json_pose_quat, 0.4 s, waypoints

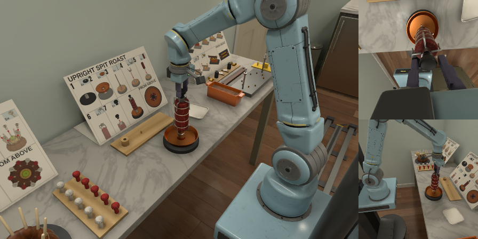R 498 -19 245, 0 0 -100, 15 -99 0, 38. Base. Camera 5 611 722, 49 -63 -60, -78 -62 1
{"arm": {"position": [0.498, -0.019, 0.245], "rotation": [0.002, -0.997, -0.073, 0.001], "gripper": 0.038}, "base": [0.000, 0.000, 0.000]}

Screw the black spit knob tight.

{"arm": {"position": [0.485, -0.028, 0.245], "rotation": [0.003, -0.885, -0.465, -0.001]}}
